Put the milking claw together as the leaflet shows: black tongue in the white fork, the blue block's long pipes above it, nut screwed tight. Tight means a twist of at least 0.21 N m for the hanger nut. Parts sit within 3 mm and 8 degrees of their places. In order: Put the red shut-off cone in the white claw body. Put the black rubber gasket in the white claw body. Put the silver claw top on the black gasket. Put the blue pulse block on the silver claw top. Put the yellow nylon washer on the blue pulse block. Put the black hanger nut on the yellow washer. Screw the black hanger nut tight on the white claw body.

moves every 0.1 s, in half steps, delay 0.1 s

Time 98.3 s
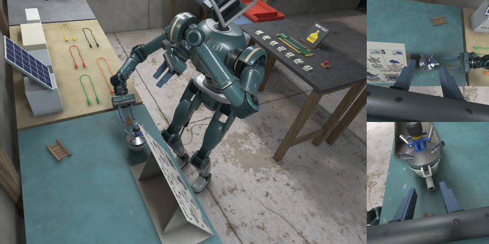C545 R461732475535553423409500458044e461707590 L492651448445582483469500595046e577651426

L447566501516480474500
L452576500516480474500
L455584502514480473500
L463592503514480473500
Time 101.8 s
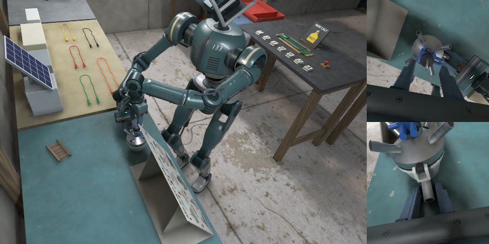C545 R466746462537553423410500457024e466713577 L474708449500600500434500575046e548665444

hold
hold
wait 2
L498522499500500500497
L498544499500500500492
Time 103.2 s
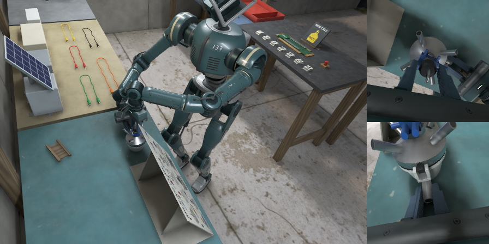C545 R466746463537553424410500457017e466713577 L473718448500600500433500574038e548670444

L499500502500468500500
L499500502500466500500
L500500500500466500500
L500500500500468500500
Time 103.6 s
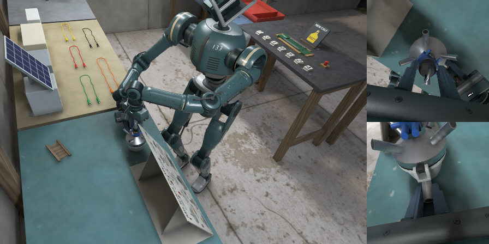C545 R466746463537553424410500457017e466713577 L473718448500600500418500557038e548670444

L500500500500468500500
L500500500500468500500
L500500500499468502500
L500500500499470502500
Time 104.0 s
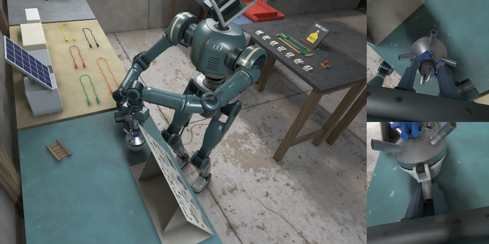C545 R466746463537553424410500457017e466713577 L473718448500600500407500536038e548671445

L500500500500480500500
hold
hold
L500500500500500500486
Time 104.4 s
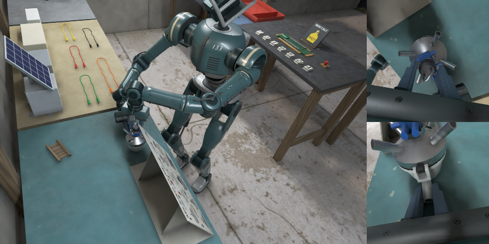C545 R466746463537553424410500457017e466713577 L473718448500600500403500524038e548671445

hold
hold
L500500500
L500500500500508500500
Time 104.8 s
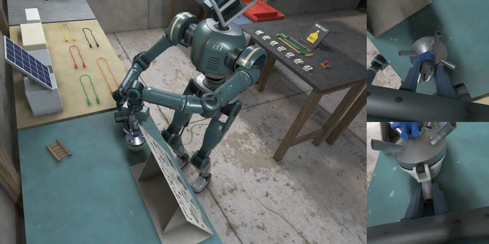C545 R466746463536553423410500457017e466713577 L473718448500600500403500524029e548671445

L500500500500544500500
L500500500500584500500
L500500500500604500500
L500500500500606500500e498498499
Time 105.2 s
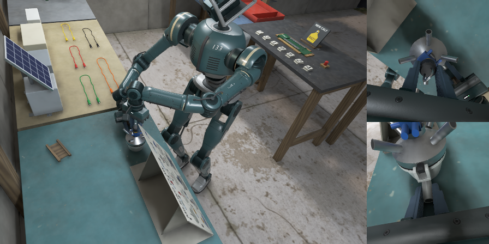C545 R466746463536553423410500457017e466713577 L473718448500600500420500560029e548670444

L500500500501608498500
L500500500501608498500
L500500500500608500500
L500500500500608500500
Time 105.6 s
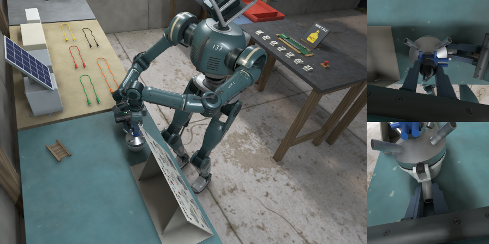C545 R466746463536553423410500457017e466713577 L473718448500600500485500599029e548669444

L500500500500608500500
L500500500500608500500
L500500500500608500500
L500500500500608500500
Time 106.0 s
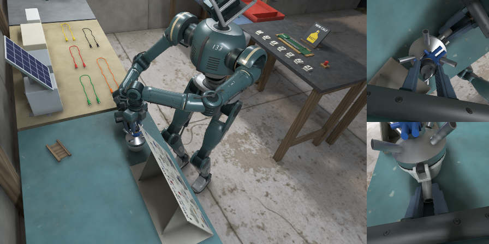C545 R466746463536553423410500457017e466713577 L473718448500600500560500580029e549667443

L502500501498608499500
L502500501498608499500
L500500500501608498500
L500502500501608498500
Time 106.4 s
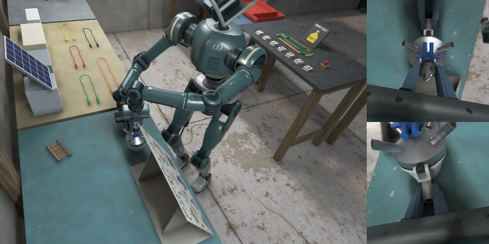C545 R466746463536553423410500457017e466713577 L473718448500600500599501515029e549666443

L502500501501608498500
L502500501501608498500
L500502500500608500500
L500502500500608500500
